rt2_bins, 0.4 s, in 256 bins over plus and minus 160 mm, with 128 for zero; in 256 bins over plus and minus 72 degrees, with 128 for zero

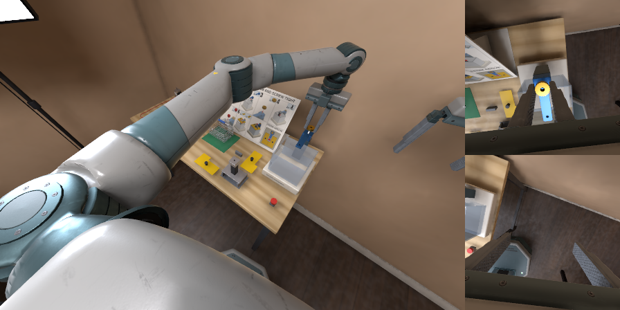R 648 -337 315, 0 0 -100, 0 -100 0, 128. L 724 -21 241, -1 0 -100, -19 -98 0, 29. Base. Head 28 51. Camera 125 34 677, 55 30 -78, 47 -88 0

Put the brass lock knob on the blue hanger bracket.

0 128 128 128 128 128 128 0 128 128 119 128 128 128 255 128 128 128 128 128
